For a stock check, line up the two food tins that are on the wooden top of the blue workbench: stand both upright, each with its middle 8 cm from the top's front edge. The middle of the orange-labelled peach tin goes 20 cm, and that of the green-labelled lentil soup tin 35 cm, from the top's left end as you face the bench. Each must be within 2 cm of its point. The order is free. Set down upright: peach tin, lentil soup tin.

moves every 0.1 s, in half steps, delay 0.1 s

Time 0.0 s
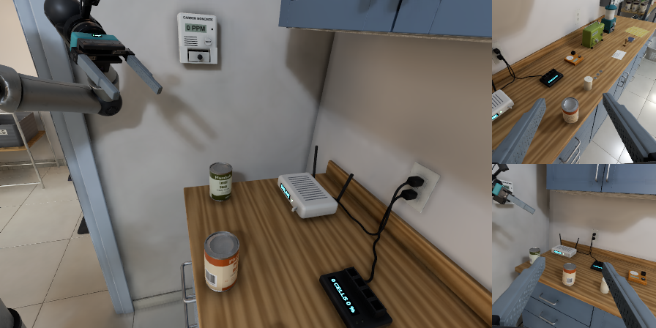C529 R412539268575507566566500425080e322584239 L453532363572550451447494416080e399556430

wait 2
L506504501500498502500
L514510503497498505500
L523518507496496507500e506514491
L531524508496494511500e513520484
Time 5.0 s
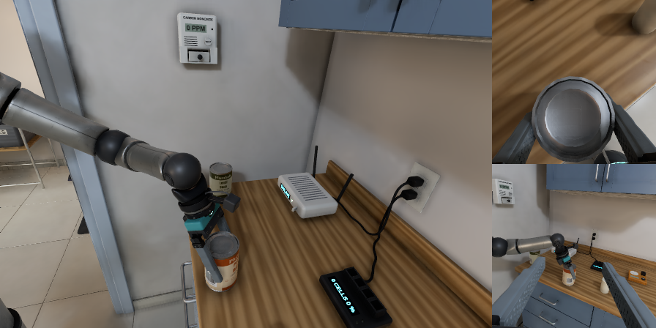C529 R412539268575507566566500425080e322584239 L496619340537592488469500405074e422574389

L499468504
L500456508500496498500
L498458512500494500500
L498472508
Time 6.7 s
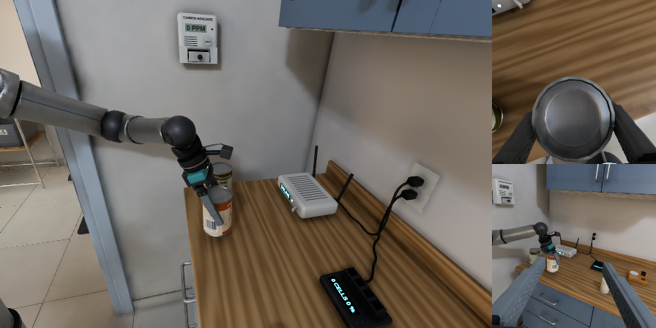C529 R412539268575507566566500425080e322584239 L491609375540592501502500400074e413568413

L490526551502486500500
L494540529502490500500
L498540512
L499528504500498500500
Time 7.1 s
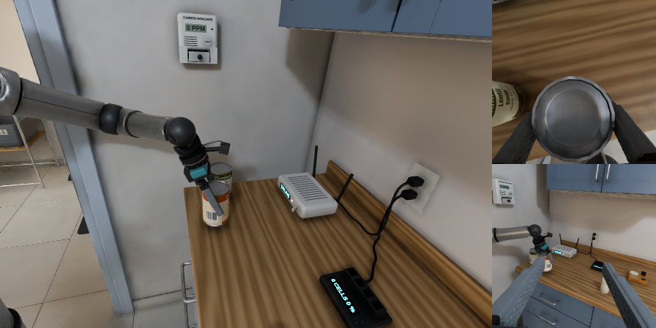C529 R412539268575507566566500425080e322584239 L488615388539592505513500401074e407566419

L498514500
hold
hold
L498504500500500502510
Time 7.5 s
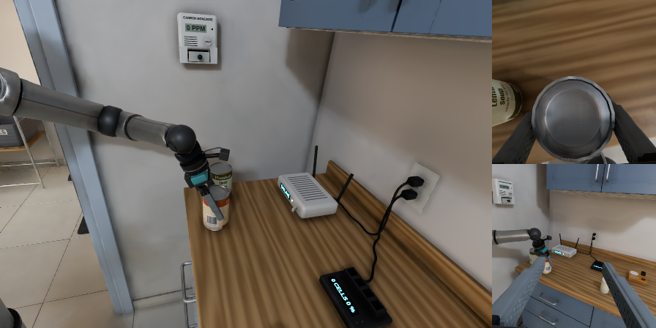C529 R412539268575507566566500425080e322584239 L488619388539592506514500401074e407568419

hold
L500504500500500500500
hold
hold
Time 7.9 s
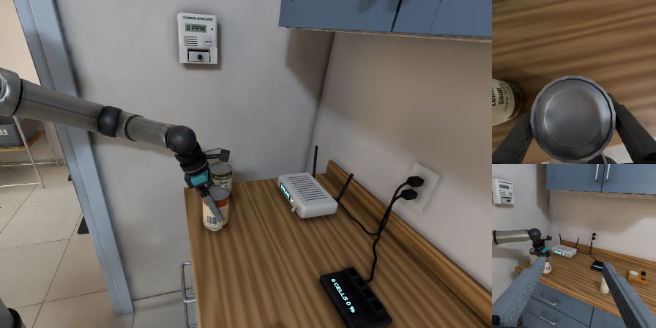C529 R412539268575507566566500425080e322584239 L488620388539592506514500401080e407568419

hold
L494482499
L488460498e498488510
L480434498e499478516
L474418499e500468520
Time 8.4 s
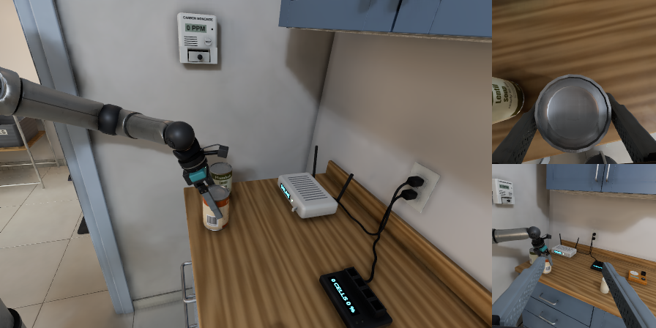C529 R412539268575507566566500425080e322584239 L487615388539592506514500401080e407567420

L469414510500492502500
L471424525500482502500
L475452552500476502500
L478480579500472502500e468492526
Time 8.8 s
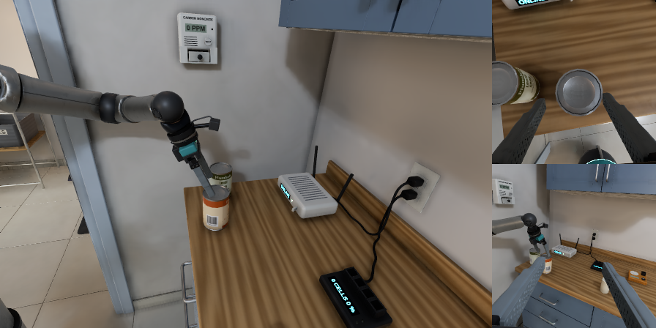C529 R412539268575507566566500425080e322584239 L481598390539592508521500402080e406559425

L479500594500470502500
L481510594500472502500
L486510577500480500500
L491506553502488500500
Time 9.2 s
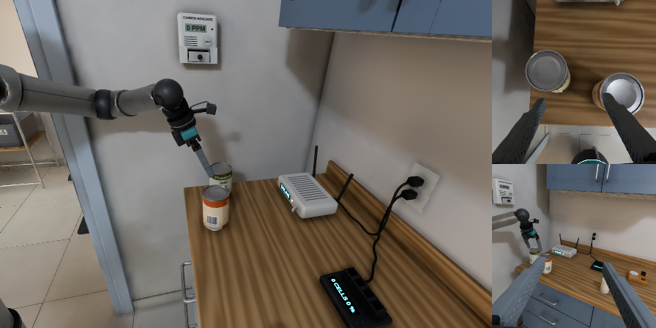C529 R412539268575507566566500425080e322584239 L477596409535592515541500409080e398560429

L496504528502494500500
hold
hold
hold
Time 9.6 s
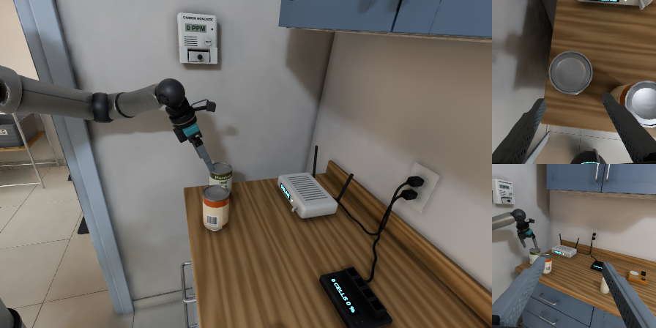C529 R412539268575507566566500425080e322584239 L475597416534592517546500411080e396562430

hold
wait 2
L502498498
hold
hold
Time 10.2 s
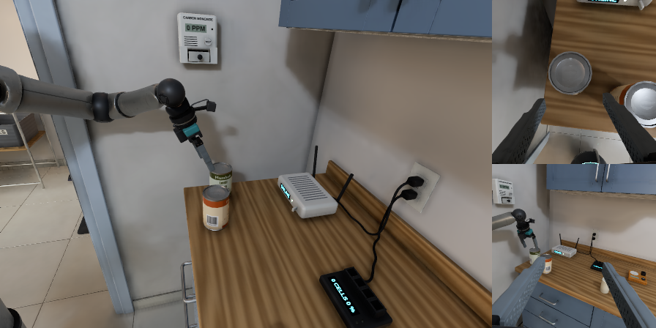C529 R412539268575507566566500425080e322584239 L476597416534592518546500411080e396562430

hold
L509514506
L520530514
L531548520
L536562522
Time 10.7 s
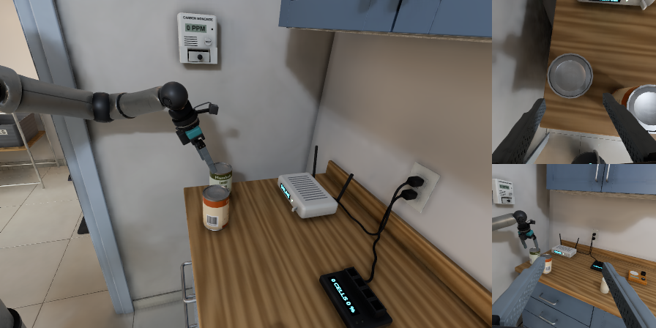C529 R412539268575507566566500425080e322584239 L478600417534592517546500411080e396562430

L538568522
L539566520
L532552515
L520536510
